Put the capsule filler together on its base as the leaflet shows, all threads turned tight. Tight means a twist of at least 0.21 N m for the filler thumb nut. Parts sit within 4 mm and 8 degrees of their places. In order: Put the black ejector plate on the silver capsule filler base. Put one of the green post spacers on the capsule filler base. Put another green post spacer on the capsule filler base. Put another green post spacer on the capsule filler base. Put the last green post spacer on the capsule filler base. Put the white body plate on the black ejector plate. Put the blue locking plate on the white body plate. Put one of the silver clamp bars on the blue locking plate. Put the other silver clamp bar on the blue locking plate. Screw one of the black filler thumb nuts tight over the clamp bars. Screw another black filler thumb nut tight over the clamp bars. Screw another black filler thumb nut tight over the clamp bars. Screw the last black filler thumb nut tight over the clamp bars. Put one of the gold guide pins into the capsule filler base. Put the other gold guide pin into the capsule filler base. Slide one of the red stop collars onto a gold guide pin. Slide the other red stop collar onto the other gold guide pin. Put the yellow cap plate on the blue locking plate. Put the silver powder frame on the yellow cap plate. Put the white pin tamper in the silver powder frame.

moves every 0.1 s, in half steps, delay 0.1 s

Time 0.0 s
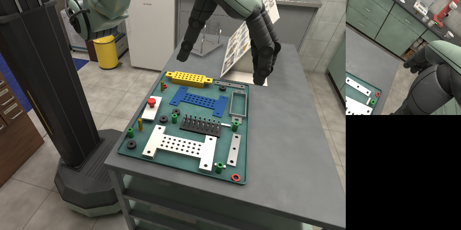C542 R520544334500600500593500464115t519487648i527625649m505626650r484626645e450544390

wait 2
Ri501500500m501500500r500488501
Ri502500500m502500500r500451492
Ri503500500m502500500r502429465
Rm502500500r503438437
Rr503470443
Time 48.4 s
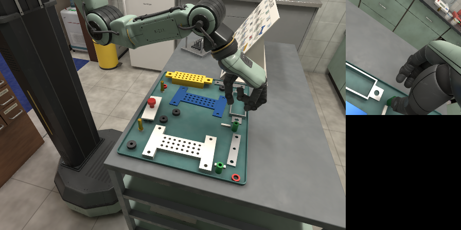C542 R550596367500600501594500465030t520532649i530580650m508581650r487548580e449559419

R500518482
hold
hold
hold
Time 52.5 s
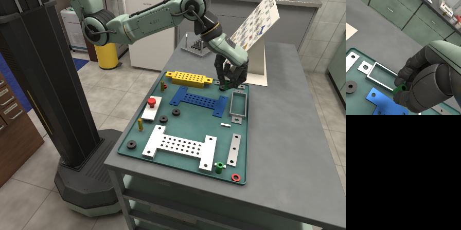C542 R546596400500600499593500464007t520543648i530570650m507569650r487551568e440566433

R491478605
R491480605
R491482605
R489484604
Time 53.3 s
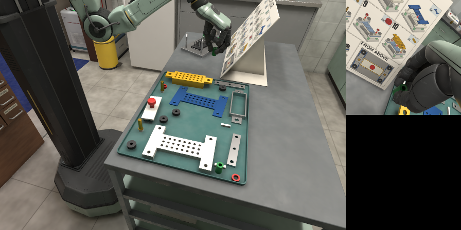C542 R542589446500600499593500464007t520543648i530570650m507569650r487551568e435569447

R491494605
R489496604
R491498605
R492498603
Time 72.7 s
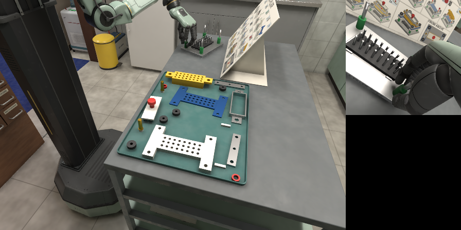C542 R520611509501600501575500434024t520535649i531578650m508578650r487551570e431567468

Rt500489500i500510500m500510500r500499506
Rt500488500i500510500m500511500r500500504
Rt500488500i500511500m500511500r500500503
Rt500490500i500509500m500509500
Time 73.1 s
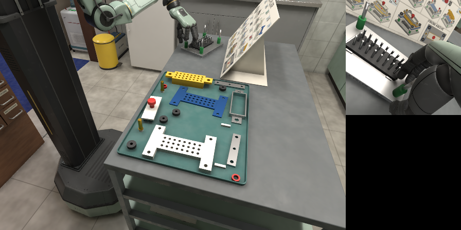C542 R520611509501600501575500434050t520522649i531591650m509592650r487549578e431567468

Rm500505500
hold
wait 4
R500498500
hold
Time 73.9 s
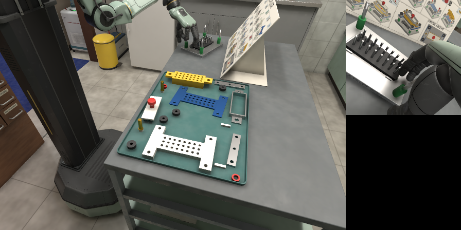C542 R520611509501600501575500434065t520514649i531598650m509598650r487548580e431567468

R500490500
R500478500
R500460500
R498440500
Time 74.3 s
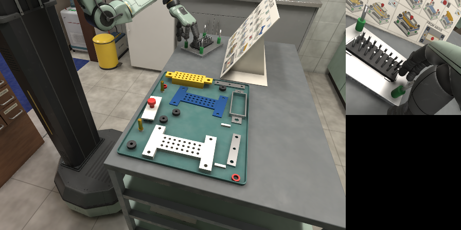C542 R520608509501600501575500434065t520514649i531598650m509598650r487548580e431567469

R498432493
R499440485500502500500
R498456467500506500500
R495472443500512500500
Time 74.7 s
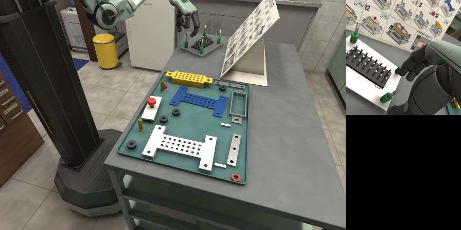C542 R520595508501600501575500434065t520514649i531598650m509598650r487548580e433566470

R495484420500516502500
R493488402500520502500
R491490393498522500500
R491492393498522500500
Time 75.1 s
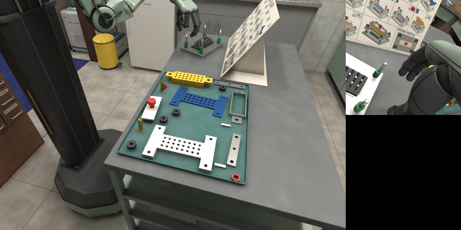C542 R518590491501600502567501426065t520514649i531598650m509598650r487549580e431568464

R491494393498522501500
R491494391498522501500
R491494393498522500500
R491496391498522500500
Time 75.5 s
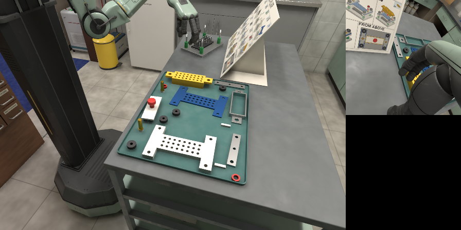C542 R516588467501600501554501416065t520514649i531598650m509598650r487549580e427570456

R491498391498522501500
R493498393498522501500
R493498393498522500500
R491500391498522500500
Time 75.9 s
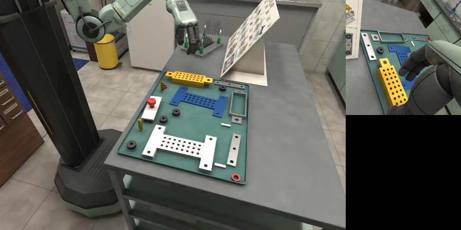C542 R514588443501600501539501408065t520514649i531598650m509598650r487549580e425571451

R491504391498522501500
R491504391498522501500
R491506391498522500500
R493508391496524499500
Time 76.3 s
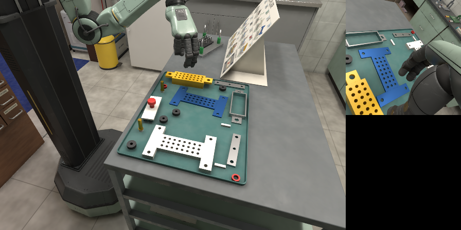C542 R512588420500600502523502403065t520514649i531598650m509598650r487549580e425571446

R493508391496524501500
R493508391498522501500
R493510391498522500500
R493510391498522500500
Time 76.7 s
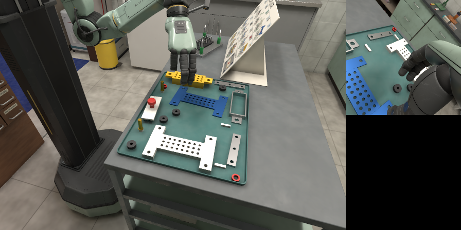C542 R510590396500600502506502400065t520514649i531598650m509598650r487549580e429570441

R491512391498522500500
R493514391496522499500
R493514391498522501500
R493514393498520501500
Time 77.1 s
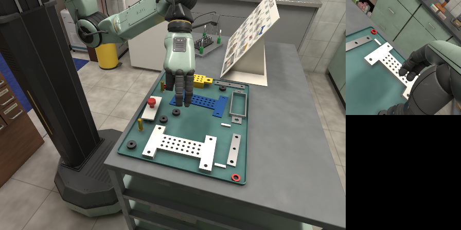C542 R508592372500600502490502401065t520514649i531598650m509598650r487549580e434568433

R492514404498518500500
R495514417496516499500
R497518437496514499500
R499522461498508500500
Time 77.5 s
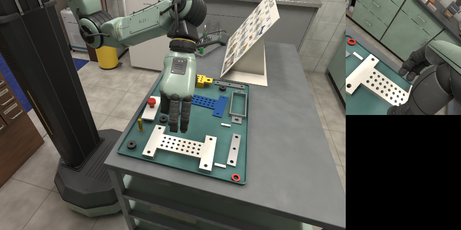C542 R507595351500600501476501403065t520514649i531598650m509598650r487549580e441564424

R501518480498504500500
hold
hold
hold
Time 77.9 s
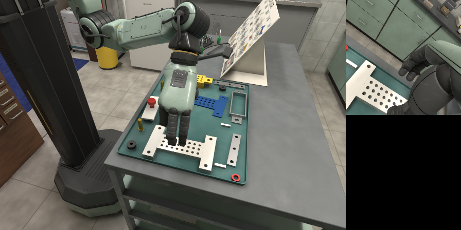C542 R506599345500600501471501404065t520514649i531598650m509599650r487549580e442563422

hold
R500516500
R500532500
R500546500
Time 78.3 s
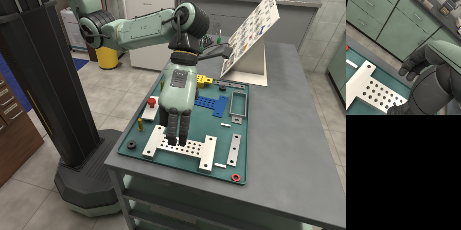C542 R506600345500600500472500404065t520514649i531598650m509599650r487549580e441563422

R500554500
R498552501498500500500
R500544502
R500532502
